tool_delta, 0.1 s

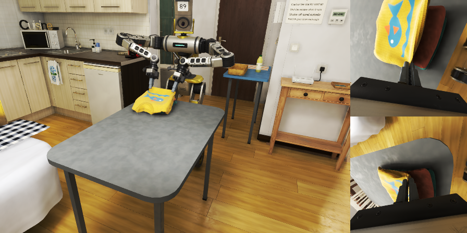R -165 441 1485, -11 88 -46, 37 47 80, 5. L -3 443 1418, -35 87 -35, 30 46 83, 3. Base. Camera 545, 1 41 91, 100 -2 0

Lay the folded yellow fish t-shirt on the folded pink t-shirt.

R500514503500500500495 L499513502500500500497 B500500500
